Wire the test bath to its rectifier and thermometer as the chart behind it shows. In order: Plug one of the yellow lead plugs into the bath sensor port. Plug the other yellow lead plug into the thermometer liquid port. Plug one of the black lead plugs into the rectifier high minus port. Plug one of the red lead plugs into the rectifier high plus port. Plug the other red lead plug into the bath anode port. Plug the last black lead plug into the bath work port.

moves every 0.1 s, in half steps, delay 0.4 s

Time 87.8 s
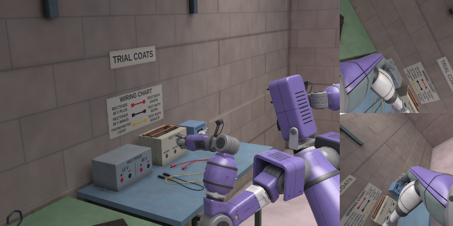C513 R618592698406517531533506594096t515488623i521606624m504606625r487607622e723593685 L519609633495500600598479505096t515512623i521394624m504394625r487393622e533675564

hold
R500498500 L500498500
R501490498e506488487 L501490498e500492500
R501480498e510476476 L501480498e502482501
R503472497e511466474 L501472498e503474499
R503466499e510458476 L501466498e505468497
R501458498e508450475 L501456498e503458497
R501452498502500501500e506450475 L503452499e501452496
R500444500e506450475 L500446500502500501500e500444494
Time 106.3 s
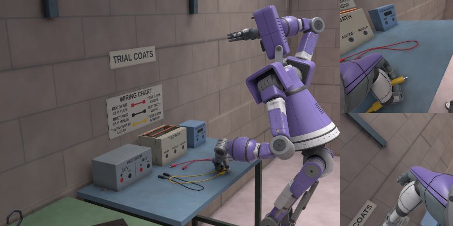C513 R588522818402517493494506600096t515488623i521606624m504606625r487607622e705515823 L565693732531594512541498409004t518468606i518440607m506457574r490460566e619640663

Lt502483490i503516490m500500497r500500497
Lt502483491i503516491m500500497r500500497
L500506500m500500497r500500497
Lm500500497r500500497
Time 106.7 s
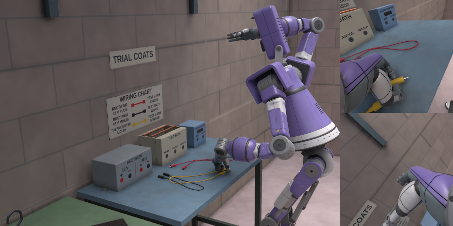C513 R588522818402517493494506600096t515488623i521606624m504606625r487607622e705515823 L565693732532594512541498409002t518466606i518442607m506457574r490460566e619640663

L503508499m500500497r500500497
hold
Lm500500497r500499497
hold
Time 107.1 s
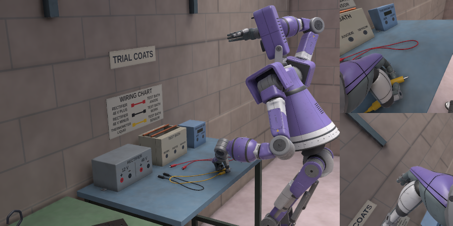C513 R588522818402517493494506600096t515488623i521606624m504606625r487607622e705515823 L565694732532594512541498409000t518465605i520443606m506457569r490460561e619640663

hold
L500502500m500499498r500499499
L500496500
L500482500
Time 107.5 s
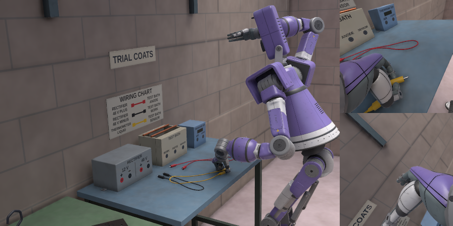C513 R588522818402517493494506600096t515488623i521606624m504606625r487607622e705515823 L565694732531594512541498409000t518465605i520442606m506457565r490459557e619640663

L499466502501496498500t502485492i502515492m500499499r500499499
L495458509500488494500t502489495i501511495m500499499
L490456518502480488500t501494497i500507497m500499499r500499499
L482458528505468485500
L480462535508458482500e507522530
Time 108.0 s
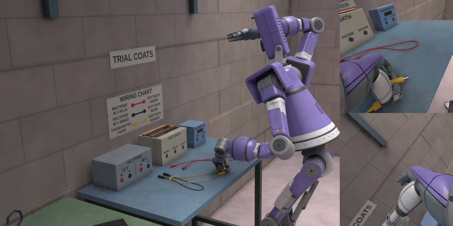C513 R587522818402517493494506600096t515488623i521606624m504606625r487607622e705515823 L565692732532594512541498409001t518465605i519442606m506456563r490458556e619639663

L477464539509454478500t502492496i502509495e510528539
L477464539509452478500t502490495i502510494m500500501r500500501
L476468541511450480500t502488494i503512493
L475472542510448482500t502486493i503514492
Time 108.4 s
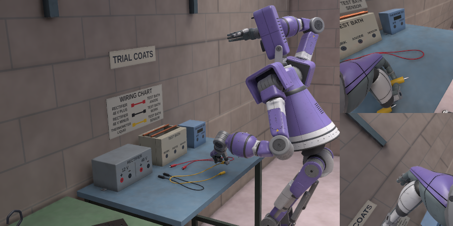C513 R587522818402517493494506600096t515488623i521606624m504606625r487607622e705515823 L564683735536591519555496416002t518465606i518442607m506454562r490457555e618640664

L475480544509446486500t502484491i501515490
L477488545506446489500t503482489i498516489
L476496547501446490500t503482490i502516490e520524561
L476500547499446491500e509518549
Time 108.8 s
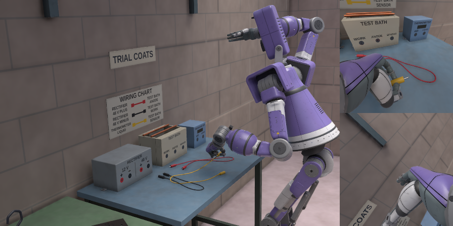C513 R587522818402517493494506600096t515488623i521606624m504606625r487607622e705514823 L559675745540583539579491440002t518465605i521442607m506454563r490457556e621646672

L473500548501444492500e503516547
L473500548503444492500e501516553
L474500546501446492500e494516561
L473504548497446491500e486514569
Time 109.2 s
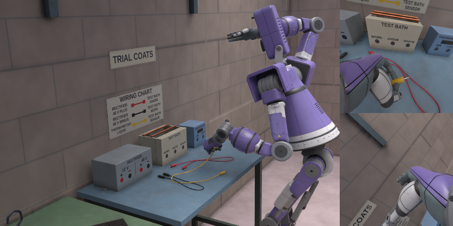C513 R588522818402517493494506600096t515488623i521606624m504606625r487607622e705514822 L553672755528578556595484475001t518465605i519443607m506454563r490457556e625651685

L473510548494446487500e472512573
L473516548488448485500e456510576
L473522550485450482500e440504579
L471522549484452480500e429496582
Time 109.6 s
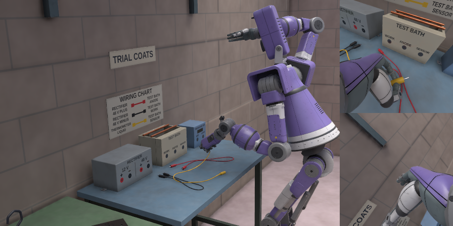C513 R588522818402517493494506600096t515488623i521606624m504606625r487607622e705515822 L546672765508576564596478515001t518465606i519443607m506454563r490457556e625655697

L472524547484456478500e424488578
L473524544486460479500e426482570
L470520539489468482500e439478564
L471516530492478487500e450478549
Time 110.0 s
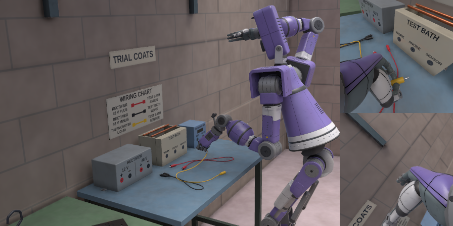C513 R588522818402517493494506600096t515488623i521606624m504606625r487607622e705515822 L540675776493581559581470551001t518465606i519443607m506454563r490457556e616657713

L476512522495486490500t503484491i502515491e458482530
L480508515496492494500t503486492i502513492e467488516
L485506508t502490495i501509495m500500499r500500499
L488504504499498497500t502493497i500507497
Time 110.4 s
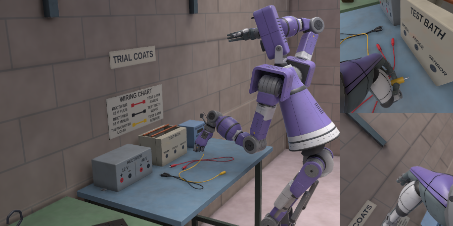C513 R587522818402517493494506600096t515488623i521606624m504606625r487607622e705514822 L533680785490588547557466575001t518465606i519443607m506454563r490457556e601654728

L495502503501500498500
Li501507496
hold
hold
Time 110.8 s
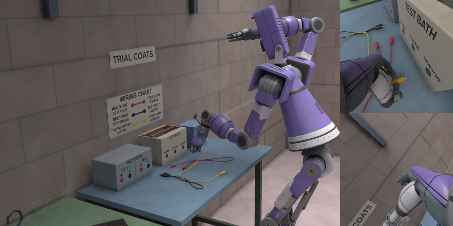C513 R587522818402517493494506600096t515488623i521606624m504606625r487607622e705515823 L529682788491590543549466580002t518465606i519443607m506454563r490457556e594651733

hold
hold
L494500504
L487500508500502500500
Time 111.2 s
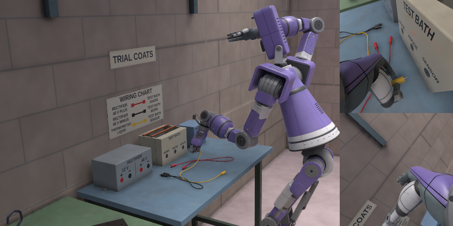C513 R588522818402517493494506600096t515488623i521606624m504606625r487607622e705515823 L528683789491590543549466580002t519466606i519443607m506454562r490457555e593650733

L480498516500504500500
L477498520500504500500
L476498522500504500500
L476500522500504500500
L480500516
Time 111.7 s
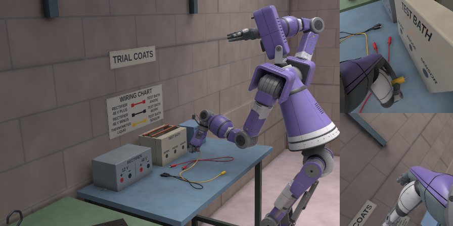C513 R588522818402517493494506600096t515488623i521606624m504606625r487607622e705515823 L527683790492590544550466580002t519466606i519443607m506454562r490457555e592650734

L486500510
L489498507
L492500506
L494500504e489494496
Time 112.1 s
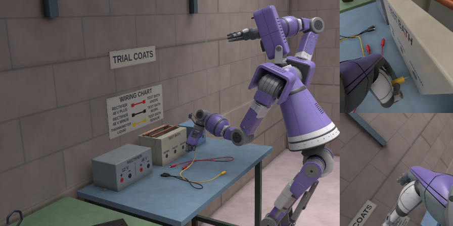C513 R588522818402517493494506600096t515488623i521606624m504606625r487607622e705515823 L522682794493590544552466578002t519466606i519443607m506454562r490457555e588647738

L495500503e486496491
hold
Lt501490495i502509495m500501501r500500501
Lt501488494i502510494
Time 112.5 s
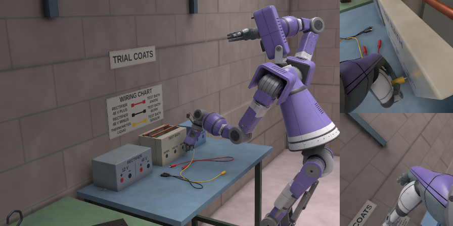C513 R588522818402517493494506600096t515488623i521606624m504606625r487607622e705515823 L519682796493590544552466578002t519466606i519443607m506454562r490457555e586645740

Lt502486493i503512493
Lt502483491i503515491
L497500503503500505500t502488494i502511494m500499499r500500499
L496500505506498508500t502491495i502509495e498502487
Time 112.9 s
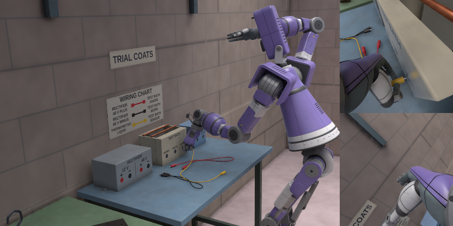C513 R588522818402517493494506600096t515488623i521606624m504606625r487607622e705515823 L519682796493590544552466578002t518466606i519443607m506455562r490457555e584645739

L494500504509496511500t502490495e492504479
L489500507510494514500t502488493i502511493e490502478
L489500509507494511500t502486492i502513492m500500501r500500501e488500485
L488496511504494506500t503484491i503515491e485494495
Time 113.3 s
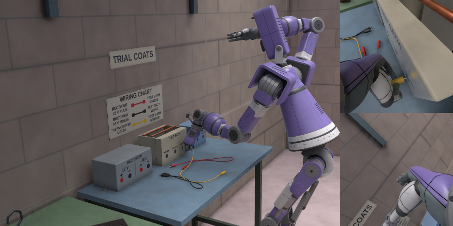C513 R588522818402517493494506600096t515488623i521606624m504606625r487607622e705515823 L518682796492589544553466578001t518465606i518443607m506455563r490457556e584645738

L489496509501494503500t504482490i504516489e484492503
L490494511500496500500i501517488e485488508
L492496510500498500500i503517489e489490507
hold
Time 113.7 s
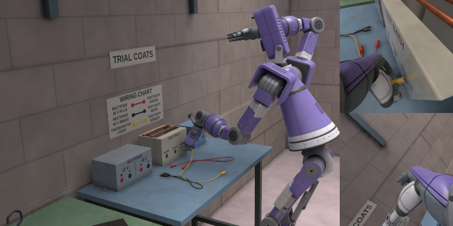C513 R588522818402517493494506600096t515488623i521606624m504606625r487607622e705514823 L517682797483586549552466578002t517465605i519443607m506454562r490457555e583645734

L494496504
hold
hold
hold
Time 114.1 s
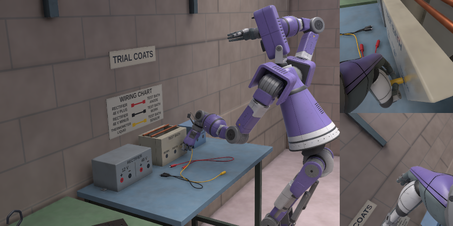C513 R588522818402516493494506600096t515488623i521606624m504606625r487607622e705514823 L516682798481585548550466580001t516465605i519442607m506454563r490457556e581644734

Le507502511
Le519504519
Lt504487493i502513492e522504522
Lt502495498i501505498
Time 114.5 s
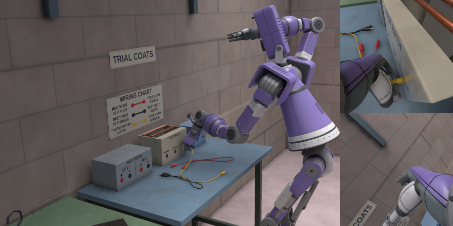C513 R588522818402517493494506600096t515488623i521606624m504606625r487607622e705514823 L516682798481585548550466580001t516465605i519442607m506454563r490457556e580644734

Lt500501500i499500500e512500515
Lt499501500i498499500
Lt500502500i500499500
Lt500503500i500498499
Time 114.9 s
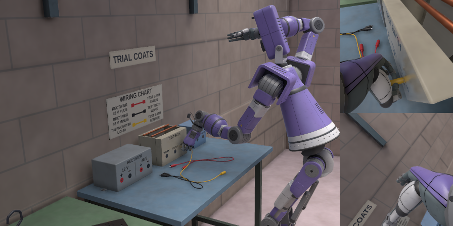C513 R588522818402517493494506600096t515488623i521606624m504606625r487607622e705514823 L516682798481585548550466580002t517465605i521442608m506454563r490457556e584645737

Lt500506500i499494499m500501502r500501501
Lt500506501i498493499m500501505r500501505
Lt501503501m500500506r500503506
Li499498501m500500506r500502507
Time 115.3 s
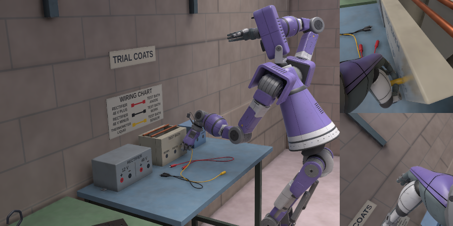C513 R587522818402517493494506600096t515488623i521606624m504606625r487607622e705514823 L515682799480585548550466580005t516467605i519440608m506454563r490457556e585645739

Lt501500500i500500501m500501505r500501505
L503502499m500501504
Lm500501503r500500502
L504498495m500500502
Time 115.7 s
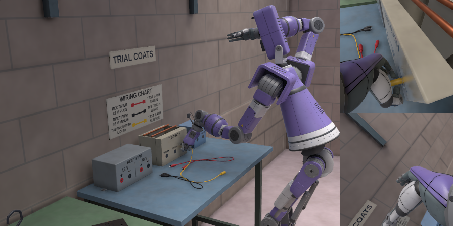C513 R587522818402517493494506600096t515488623i521606624m504606625r487607622e705514823 L515682799481585548550466580013t516473606i517433607m506455568r490459561e585645739

L506494494m500500502
L514486490
L519476481499502502500
L524468466502508507500
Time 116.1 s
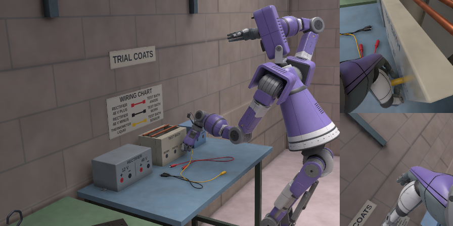C513 R588522818402517493494506600096t515488623i521606624m504606625r487607622e705514823 L516682798481585549550466580013t517473606i517433608m506457573r490460566e586645739

L526466447506516513500
L527468425510528520500
L526472408515538526500e537528350
L525476399516546527500e538510323
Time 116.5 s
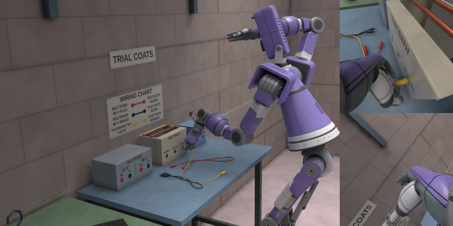C513 R587522818402517493494506600096t515488623i521606624m504606625r487607622e705514823 L519678795480585549552467579013t517473606i517433608m506457575r490460566e587647736

L523480392516550527500e539484306
L524484390513554523500e532452302
L524490390509556518500e518416306
L522494389504560514500
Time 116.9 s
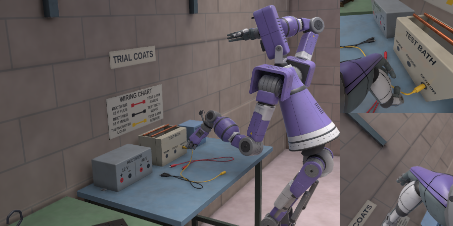C513 R588522818402517493494506600096t515488623i521606624m504606625r487607622e705515823 L525671779480577560573471562013t517473606i517433608m506456575r490460566e595654714

L521498393500560513500
L519500405501554511500
L516500419499546508500e462350418
L515500429497540508500e456362448
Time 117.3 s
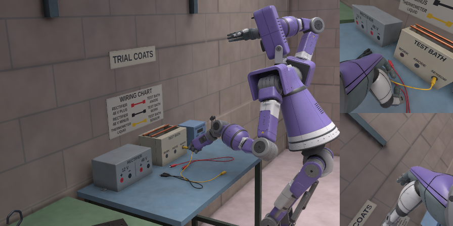C513 R588522818402516493494506600096t515488623i521606624m504606625r487607622e705515823 L531668755496570571595480525013t517473606i517433608m506456575r490460566e602644672

L510502451498528506500e458396475
L506504468497518503500e460426493
L505502472497514503500e460430499
L504506476495512503500e461440504
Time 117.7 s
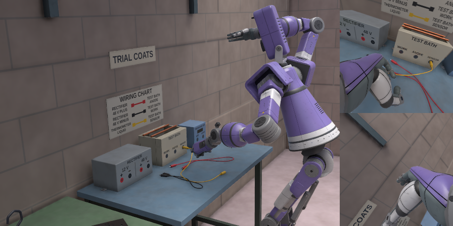C513 R588522818402516493494506600096t515488623i521606624m504606625r487607622e705515823 L536668735517571568598488487013t517473606i517433608m506456575r490460566e597611644

L500508475492510504500e493478502
L504506476497512503500e528516490
L509502478499516504500
L511502474498520506500
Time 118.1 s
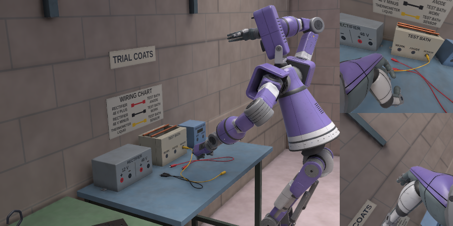C513 R587522818402517493494506600096t515488623i521606624m504606625r487607622e705515823 L538668728524573564596491474013t517473606i517433608m506456575r490460566e588592641

L515510448490532511500
L519514424484546518500
L520516420483546520500
L516516427485542518500e526512498
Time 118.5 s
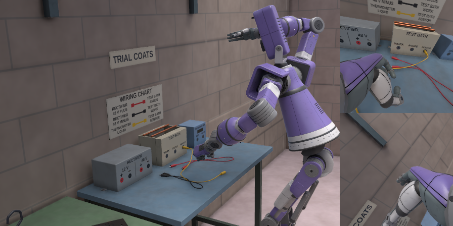C513 R588522818402516493494506600096t515488623i521606624m504606625r487607622e705514822 L539669723528576559593493464013t517473606i517433608m506456575r490460566e591592640

L511512449489532513500
L506508468493520508500
L503504484496510505500
hold
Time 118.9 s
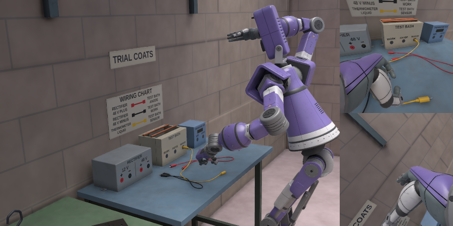C513 R588522818402517493494506600096t515488623i521606624m504606625r487607622e705514823 L543672707533585541579499439013t517473606i517433608m506456575r490460566e603602639

hold
hold
B500498500
B500491501
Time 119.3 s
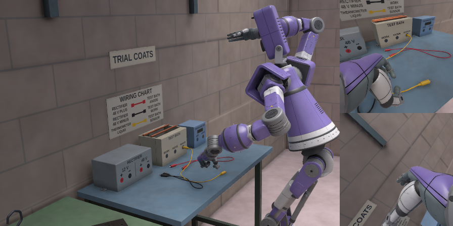C513 R588522818402517493494506600096t515488623i521606624m504606625r487607622e705514823 L544674701533589533570500429013t517473606i517433608m506456575r490460566e605603639

B501483501
B502476501
B502472501
B501473502
B501479502
